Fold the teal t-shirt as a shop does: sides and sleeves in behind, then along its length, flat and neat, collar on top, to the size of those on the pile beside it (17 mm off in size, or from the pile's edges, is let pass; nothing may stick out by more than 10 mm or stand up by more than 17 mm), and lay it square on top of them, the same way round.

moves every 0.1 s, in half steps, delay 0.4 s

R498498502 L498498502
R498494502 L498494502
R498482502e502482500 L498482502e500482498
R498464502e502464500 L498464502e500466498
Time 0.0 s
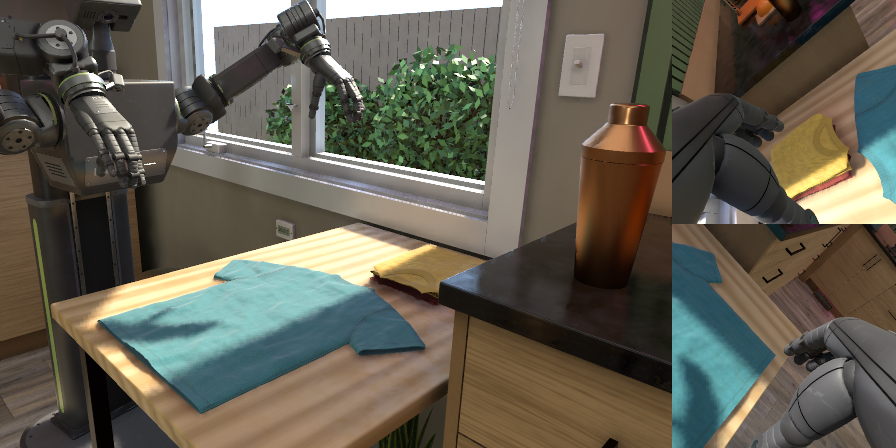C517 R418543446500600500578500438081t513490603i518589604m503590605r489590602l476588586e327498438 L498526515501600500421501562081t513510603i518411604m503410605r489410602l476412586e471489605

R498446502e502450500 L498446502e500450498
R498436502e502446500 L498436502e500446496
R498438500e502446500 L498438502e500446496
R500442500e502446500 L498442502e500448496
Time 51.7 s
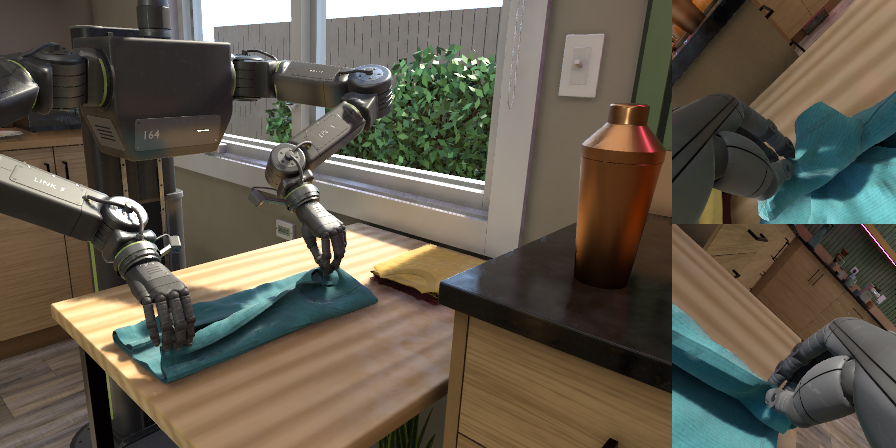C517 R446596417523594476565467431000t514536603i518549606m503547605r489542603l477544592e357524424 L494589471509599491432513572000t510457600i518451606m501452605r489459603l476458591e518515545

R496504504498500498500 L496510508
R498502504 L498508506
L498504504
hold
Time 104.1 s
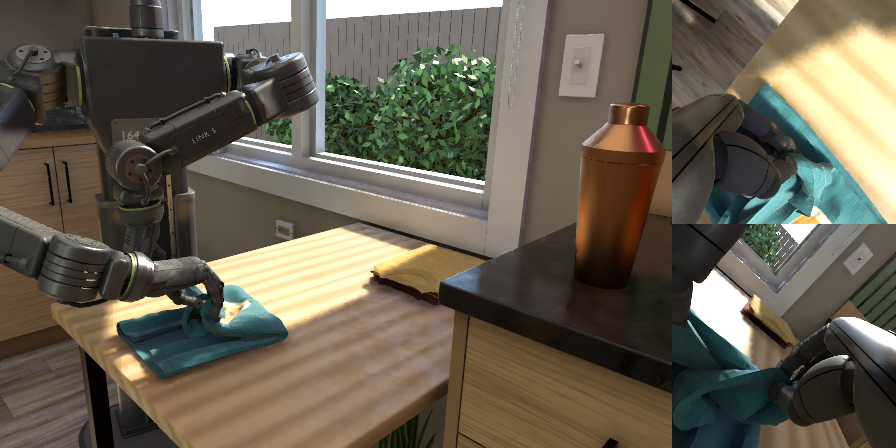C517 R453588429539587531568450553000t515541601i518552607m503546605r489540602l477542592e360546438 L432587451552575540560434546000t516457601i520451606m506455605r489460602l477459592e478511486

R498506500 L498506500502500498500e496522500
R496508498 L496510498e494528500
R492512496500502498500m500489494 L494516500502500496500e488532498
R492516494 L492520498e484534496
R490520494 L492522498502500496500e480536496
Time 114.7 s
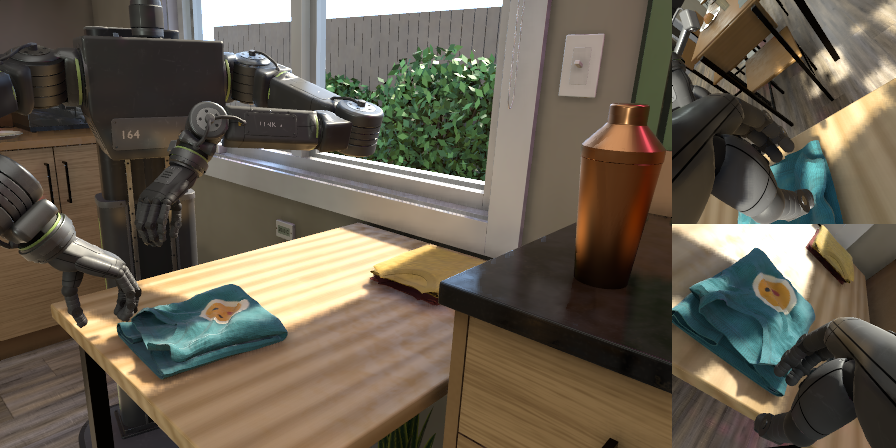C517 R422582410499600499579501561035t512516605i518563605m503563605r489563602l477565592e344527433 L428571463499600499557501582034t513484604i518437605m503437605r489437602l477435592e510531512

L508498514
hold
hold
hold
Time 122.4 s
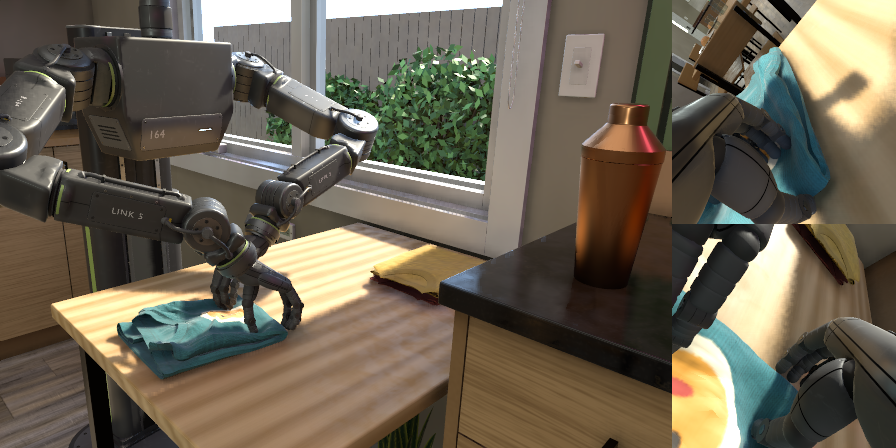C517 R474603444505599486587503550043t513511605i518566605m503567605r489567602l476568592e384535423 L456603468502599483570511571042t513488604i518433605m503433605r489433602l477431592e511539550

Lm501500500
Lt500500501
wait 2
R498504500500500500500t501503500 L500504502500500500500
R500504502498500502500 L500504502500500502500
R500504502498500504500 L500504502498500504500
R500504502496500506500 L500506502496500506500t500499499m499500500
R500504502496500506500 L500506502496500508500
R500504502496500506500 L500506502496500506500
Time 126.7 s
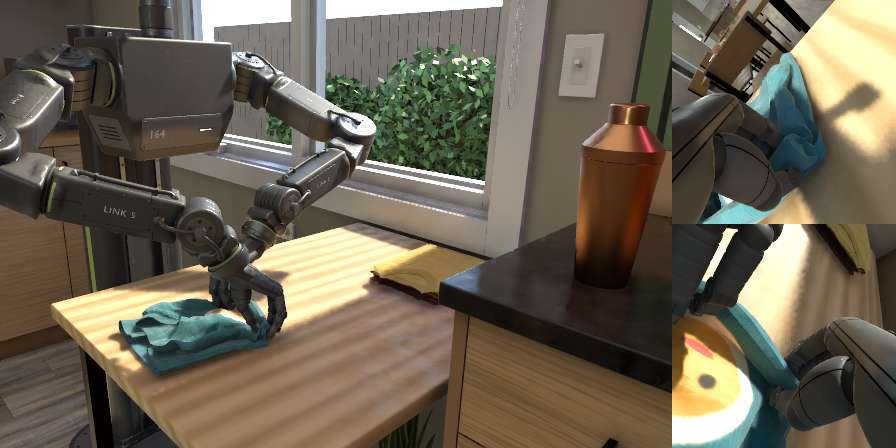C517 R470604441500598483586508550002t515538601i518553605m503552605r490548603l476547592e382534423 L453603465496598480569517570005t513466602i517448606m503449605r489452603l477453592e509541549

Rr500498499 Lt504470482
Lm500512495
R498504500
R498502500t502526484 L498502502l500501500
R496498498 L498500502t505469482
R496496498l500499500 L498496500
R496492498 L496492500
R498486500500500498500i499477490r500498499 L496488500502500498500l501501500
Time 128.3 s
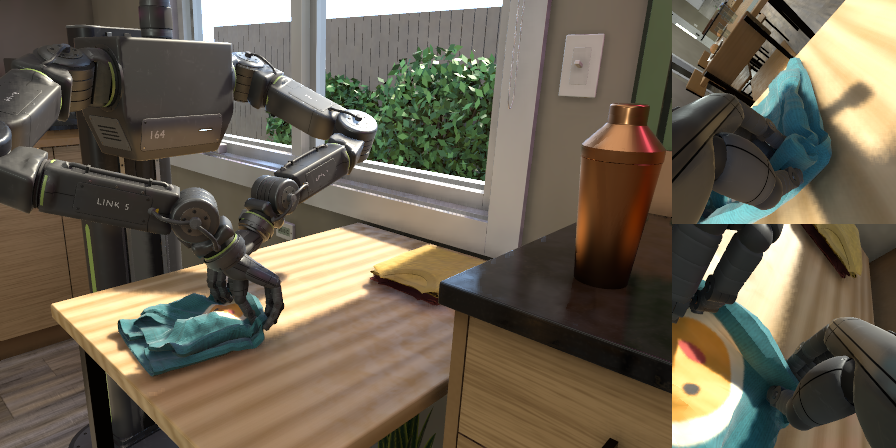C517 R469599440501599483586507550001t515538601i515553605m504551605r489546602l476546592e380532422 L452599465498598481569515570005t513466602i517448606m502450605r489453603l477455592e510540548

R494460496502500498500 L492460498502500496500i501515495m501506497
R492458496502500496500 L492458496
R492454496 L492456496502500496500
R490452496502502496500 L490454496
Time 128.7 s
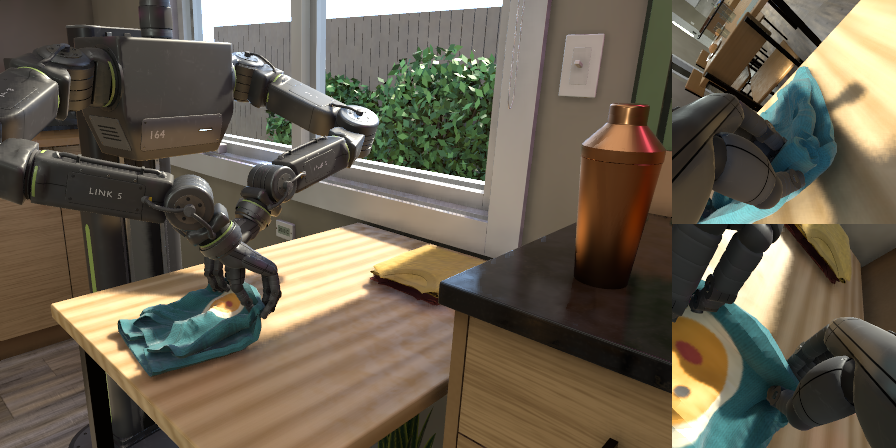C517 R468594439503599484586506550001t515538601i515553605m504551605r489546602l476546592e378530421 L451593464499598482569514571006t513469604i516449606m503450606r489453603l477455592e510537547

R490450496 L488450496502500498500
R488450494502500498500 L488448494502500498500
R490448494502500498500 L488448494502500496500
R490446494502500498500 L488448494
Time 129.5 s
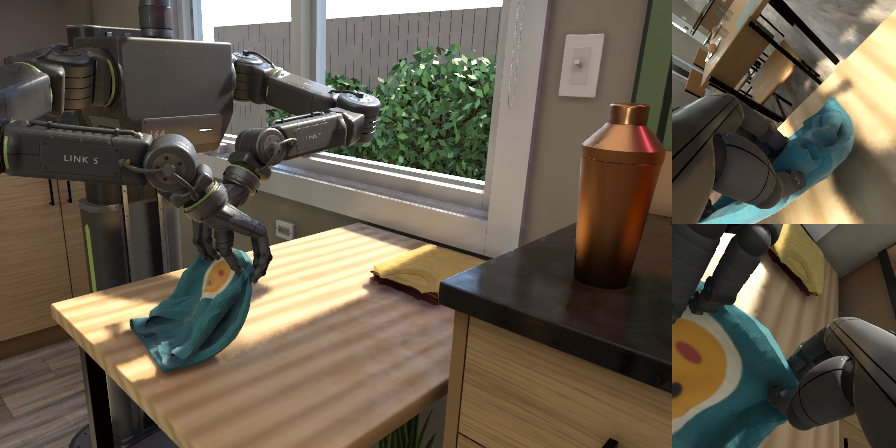C517 R465578437506599487587502550001t515538601i515553605m504551605r489546602l476546592e371524420 L448578462503599485570509571007t514469604i518450606m503451605r489453603l477456592e511528542

R488448492502500498500 L486448494502500498500
R488450494502500498500 L488450494502500498500
R488450494502500498500 L488450494502500498500
R488452494502500498500 L486454494502500498500
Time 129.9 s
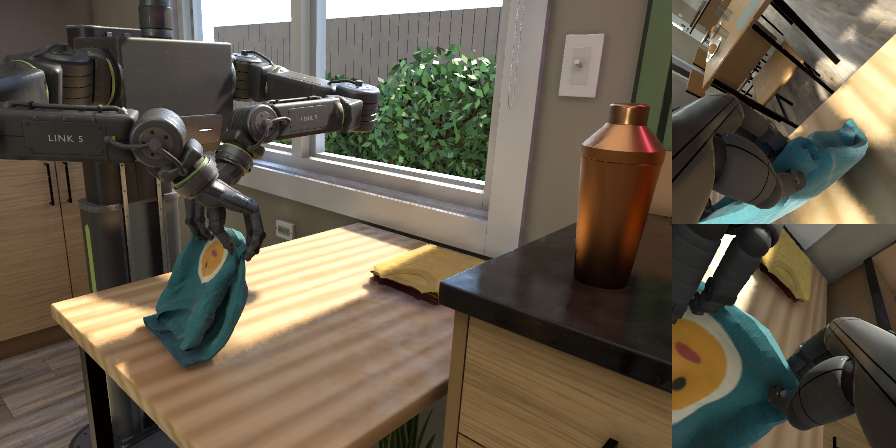C517 R463569435508599488587499550001t515538601i515553605m504551605r489546602l476546592e368521420 L446568460504599486570507571007t514469604i518450606m503451605r489453603l477456592e510523538

R488454494502500498500 L488456494502500496500
R490458494 L488458494
R490460494 L490462496
R492464496502500498500 L490466496
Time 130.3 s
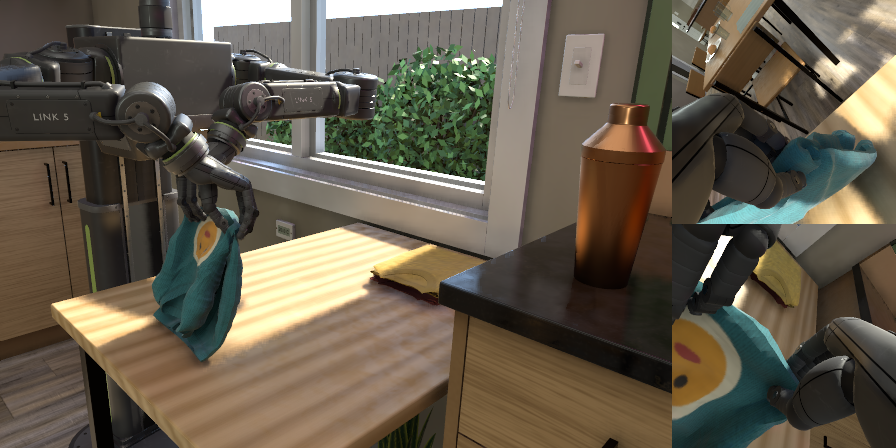C517 R461560434509599489587498550001t515538601i515553605m504551605r489546602l476546592e365517420 L444560459506599488570505571007t514469604i518450606m503451605r489453603l477456592e509517535

R492470498 L492470498500500498500
R492474498 L492474498
R494478498 L494478498r500504498
R496482500 L496482500
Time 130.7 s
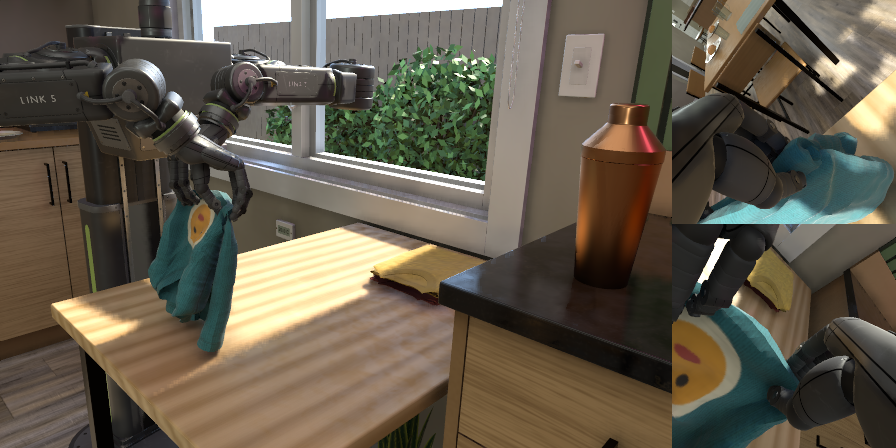C517 R459553432510599490587496550001t515538601i515553605m504551605r489546602l476546592e362515420 L442553457507599489570503571007t514469604i518450606m503451605r489453603l477456592e507512532

R498488500 L498488502
L498492502
R500496502
hold
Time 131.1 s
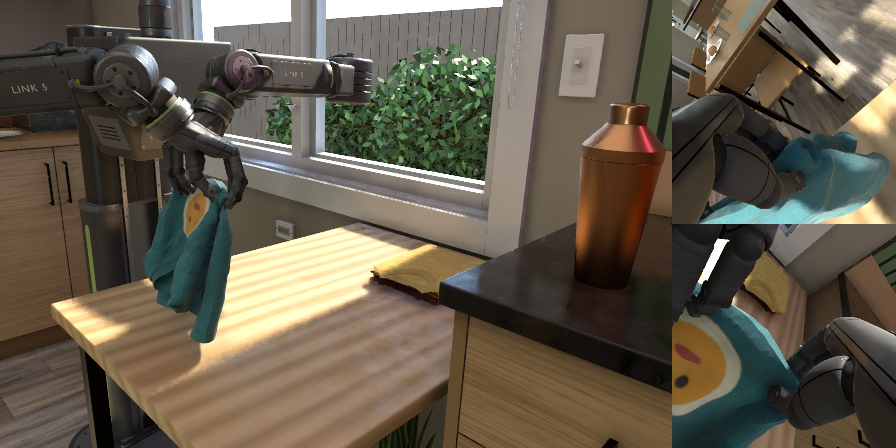C517 R458549432511599491587495550001t515538601i515553605m504551605r489546602l476546592e361513421 L441549456508599489570502571007t514469604i518450606m503451605r489454603l477456592e506509530

hold
hold
hold
hold
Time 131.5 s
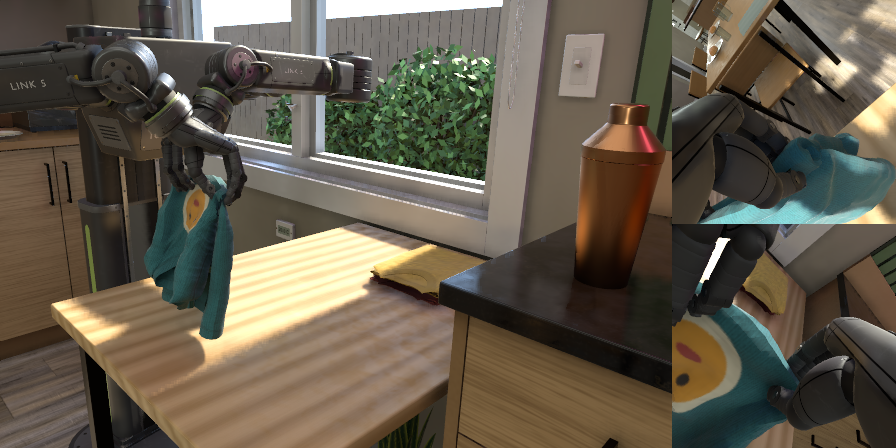C517 R458548431511599491587495550001t515538601i515553605m504551605r489546602l476546592e361513421 L441548456508599489570502571007t514469604i518450606m503451605r489454603l477456592e506508530

hold
hold
hold
hold
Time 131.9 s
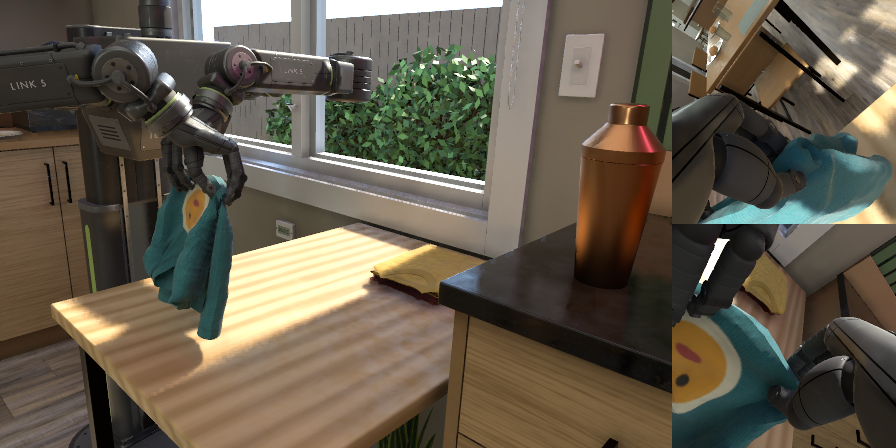C517 R458548431511599491586495550001t515538601i515553605m504551605r489546602l476546592e361513421 L441548456508599489570502571007t514469604i518450606m503451605r489454603l477456592e506508530

hold
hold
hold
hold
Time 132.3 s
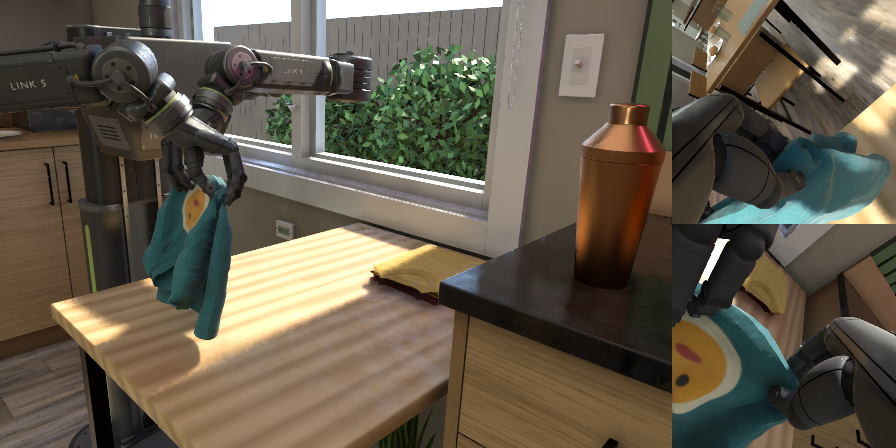C517 R458548431511599491586495550001t515538601i515553605m504551605r489546602l476546592e361513421 L441548456508599489570502571007t514469604i518450606m503451605r489454603l477456592e506509530

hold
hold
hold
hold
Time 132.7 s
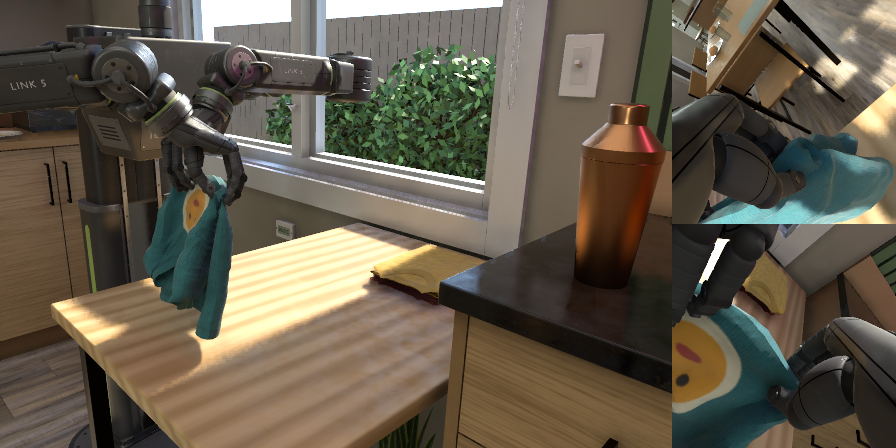C517 R458548431511599491586495550001t515538601i515553605m504551605r489546602l476546592e361513421 L441548456508599489570502571007t514469604i518450606m503451605r489454603l477456592e506509530

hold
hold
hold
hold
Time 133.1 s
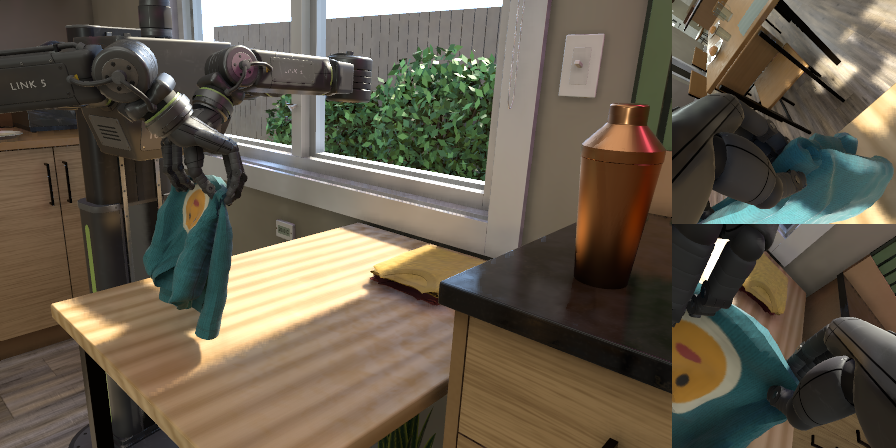C517 R458548431511599491586495550001t515538601i515553605m504551605r489546602l476546592e361513421 L441548456508599489570502571007t514469604i518450606m503451605r489454603l477456592e506509530

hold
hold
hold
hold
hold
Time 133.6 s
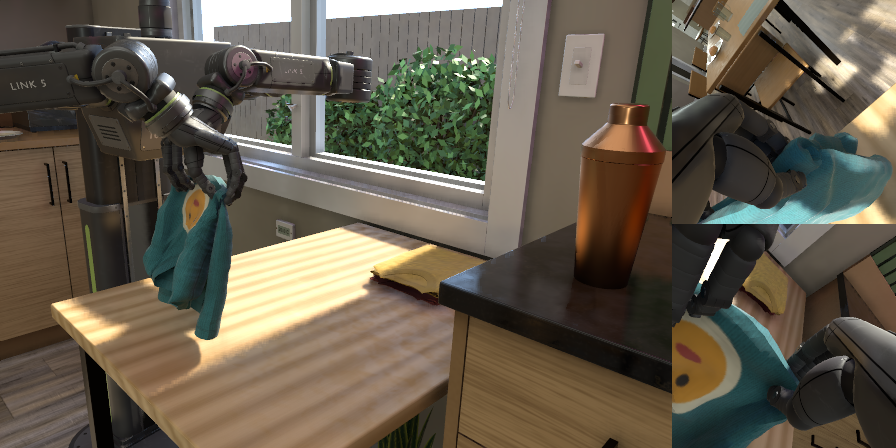C517 R458548431511599491586495550001t515538601i515553605m504551605r489546602l476546592e361513421 L441548456508599489570502571007t514469604i518450606m503451605r489454603l477456592e506509530

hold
B500502500
B502511503
R500498504 B505526507
B508540511
L512498512 B509547512
B508545512
B506535509
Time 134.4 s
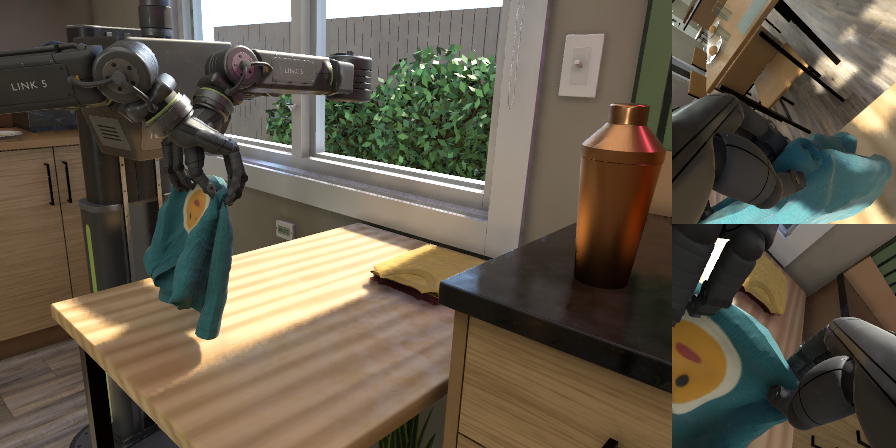C517 R459548432511599491586495550001t515538601i515553605m504551605r489546602l476546592e363513421 L441548456509599489570502571007t514469604i518450606m503451605r489454603l477456592e507509531

L486500496502500498500 B503518505
hold
B500499500
B501501500
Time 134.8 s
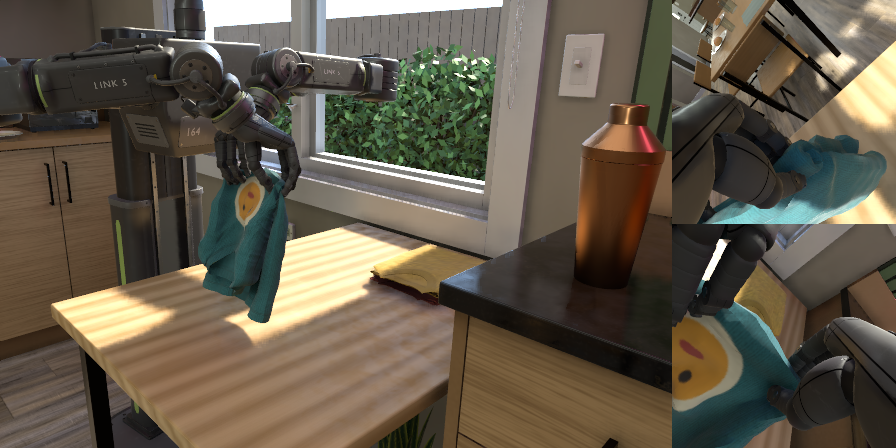C517 R479548448510599491585496553001t515538601i515553605m504551605r489546602l476546592e381513432 L461548471508599489568503574007t514469604i518450606m503451605r489454603l477456592e522509547

B501503501
B501504501
B501505501
B501506501
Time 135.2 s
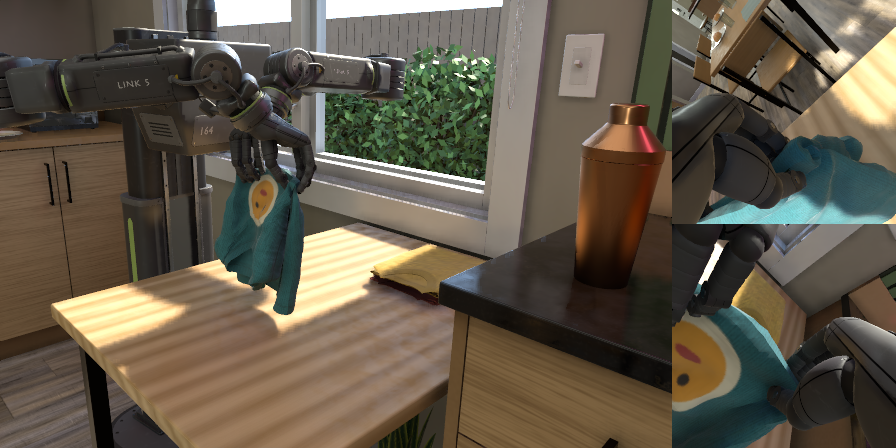C517 R481548450511599491584495554001t515538601i515553605m504551605r489546602l476546592e385513435 L463548474509599490567501574007t514469604i518450606m503451605r489454603l477456592e525508551

B501507502
B501507502
L502498504 B501508502
B502508502
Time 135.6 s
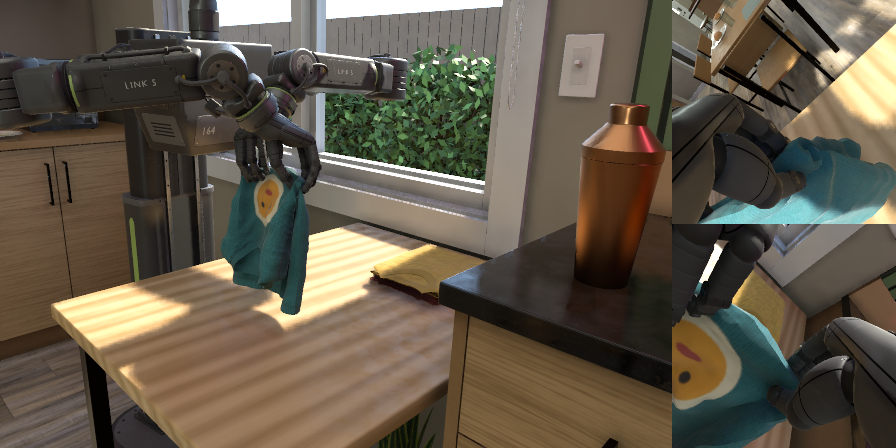C517 R484548452511599491584496554001t515538601i515553605m504551605r489546602l476546592e387513436 L466548476509599490567502574007t514469604i518450606m503451605r489454603l477456592e527508552

B502509502
B502509503
B502510503
B502510503
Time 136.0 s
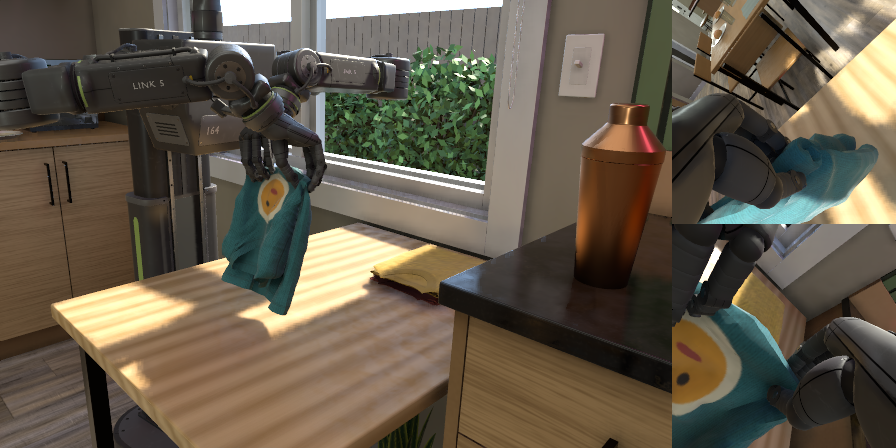C517 R486548454511599491584495554001t515538601i515553605m504551605r489546602l476546592e390513438 L468548478509599490566502575007t514469604i518450606m503451605r489454603l477456592e529508555

B502511502
B502511503
B502511503
B502511503
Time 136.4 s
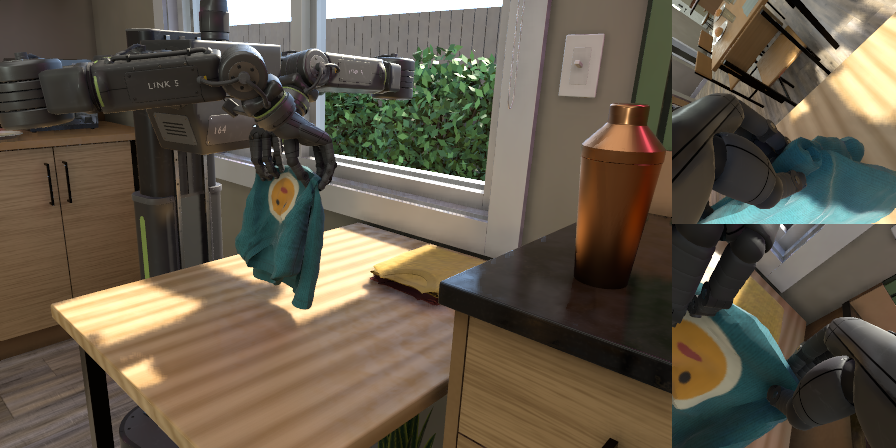C517 R490548457511599491583495555001t515538601i515553605m504551605r489546602l476546592e394513440 L472548481509599490566502575007t514469604i518450606m503451605r489454603l477456592e532508558

B502511503
B502510503
B502510503
B502510502
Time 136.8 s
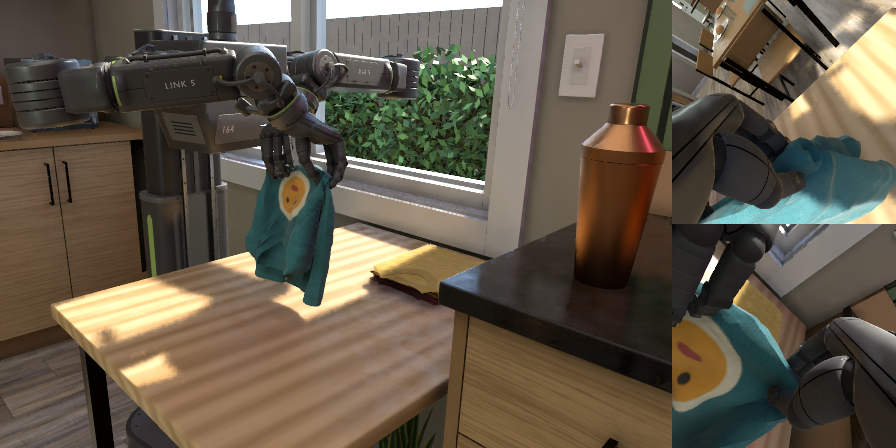C517 R495548461511599491583495556001t515538601i515553605m504551605r489546602l476546592e398513443 L476548484509599490565502576007t514469604i518450606m503451605r489454603l477456592e536508563

B502510502
B502509502
B502509503
B501508502
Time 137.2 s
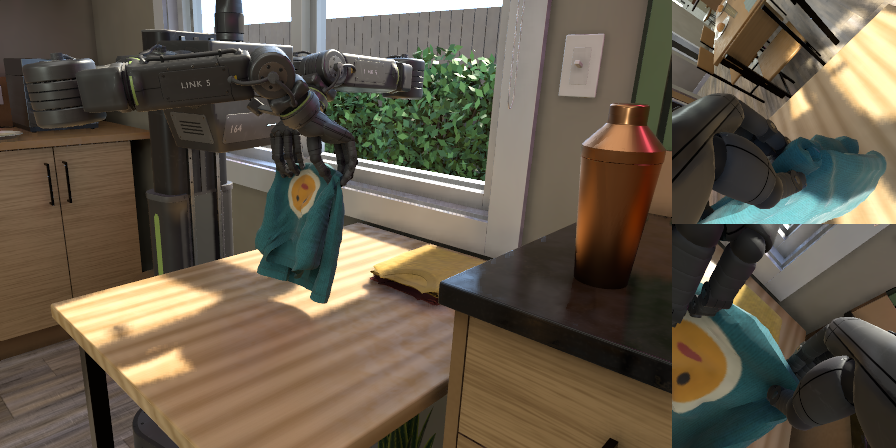C517 R499548465511599492582495557001t515539601i515553605m504551605r489546602l476546592e403513446 L480548488509599490564502576007t514469604i518450606m503451605r489454603l477456592e539508567

B501507502
B501506502
B501506502
B501505501
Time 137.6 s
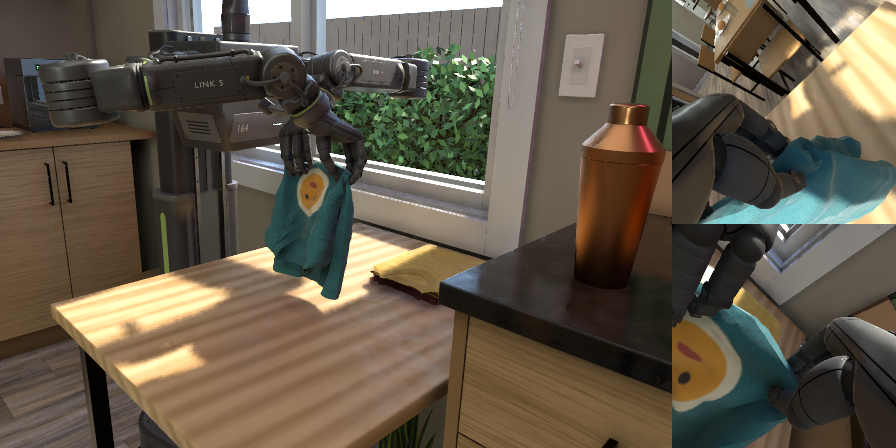C517 R502548468511599492582495557001t515539601i515553605m504551605r489546602l476546592e407513449 L483548491509599490564502577007t514469604i518450606m503451605r489454603l477456592e542508570

B501504501
B501503501
B501503501
hold
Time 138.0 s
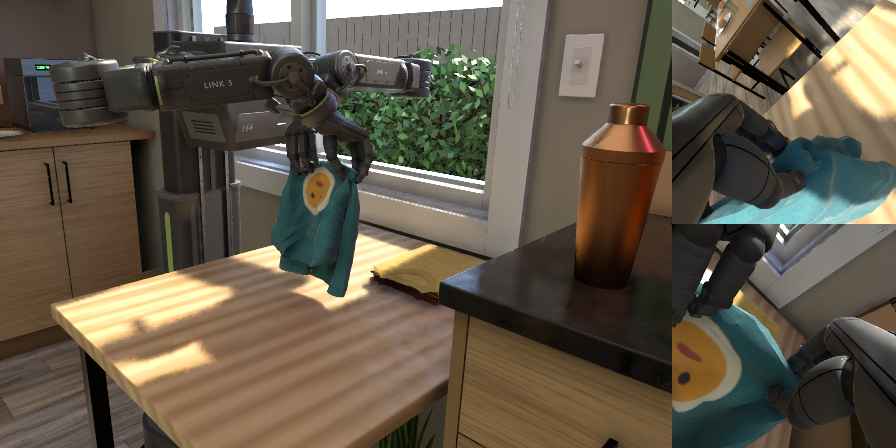C517 R505548470511599492582495558001t515539601i515553605m504551605r489546602l476546592e409513451 L486548493509599490564502577007t514469604i518450606m503451605r489454603l477456592e544508573

hold
hold
hold
hold
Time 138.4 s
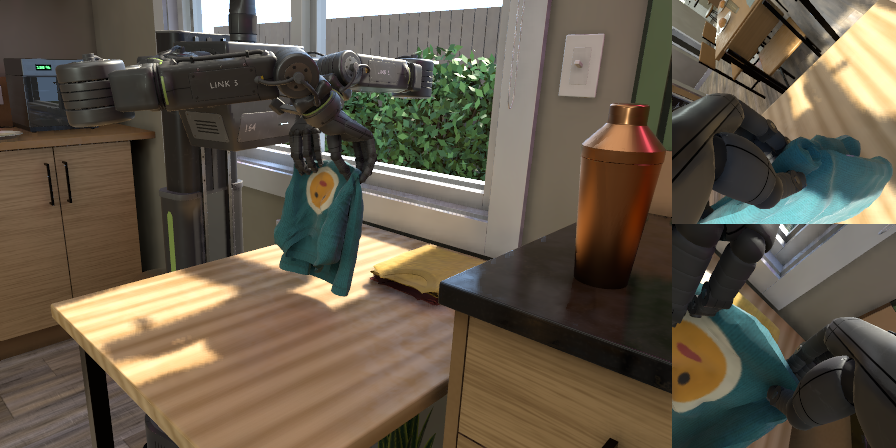C517 R507548472511599492581495558001t515539601i515553605m504551605r489546602l476546592e411513452 L487548494509599490563502577007t514469604i518450606m503451605r489454603l477456592e545508574

hold
hold
hold
hold
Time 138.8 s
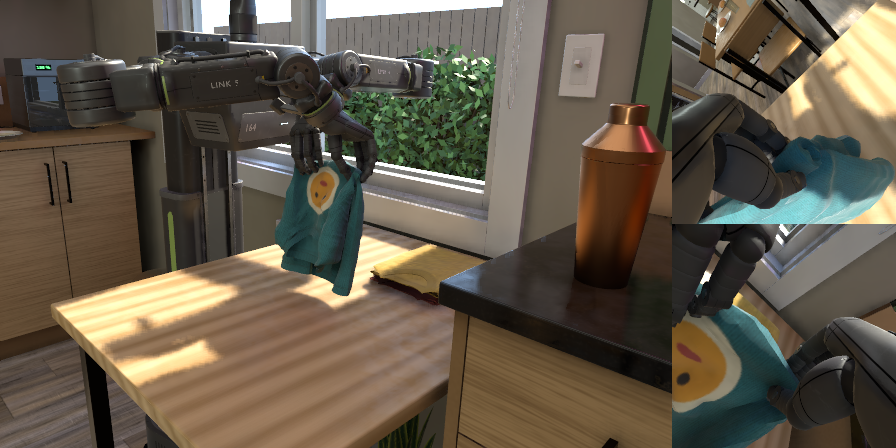C517 R507548472511599492581495558001t515539601i515553605m504551605r489546602l476546592e411513452 L487548495509599490563502577007t514469604i518450606m503451605r489454603l477456592e545508574

hold
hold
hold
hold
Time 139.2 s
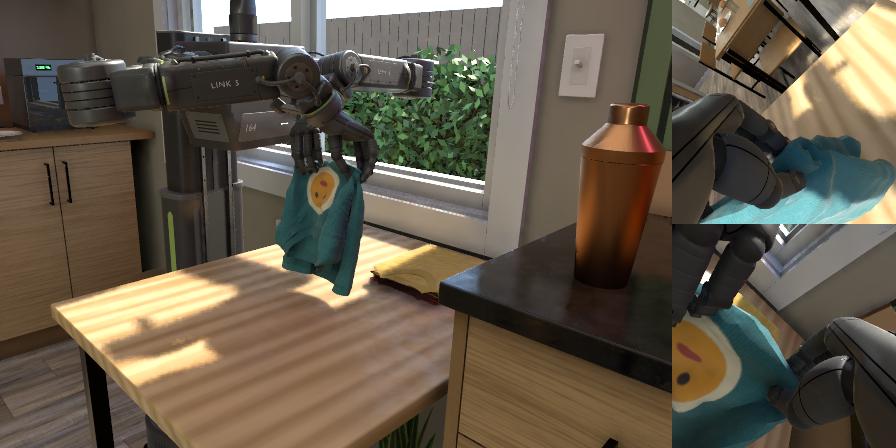C517 R507548472511599492581495558001t515539601i515553605m504551605r489546602l476546592e411513452 L487548495509599490563502577007t514469604i518450606m503451605r489454603l477456592e545508574

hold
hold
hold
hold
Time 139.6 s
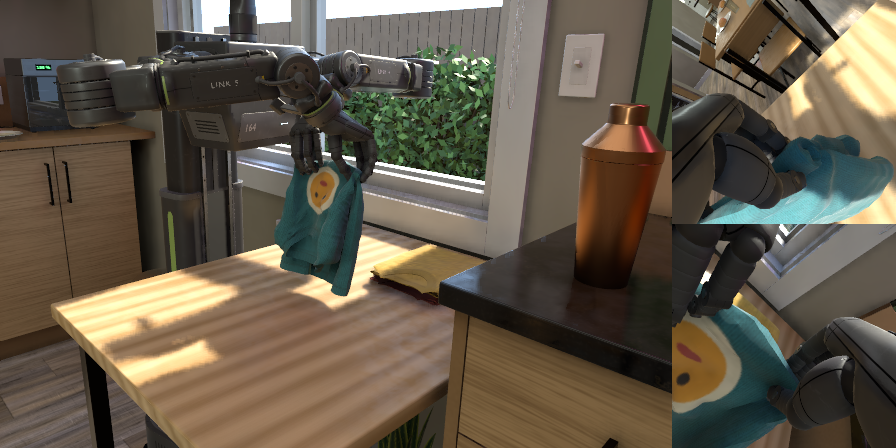C517 R507548472511599492581495558001t515539601i515553605m504551605r489546602l476546592e411513452 L487548495509599490563502577007t514469604i518450606m503451605r489454603l477456592e545508574

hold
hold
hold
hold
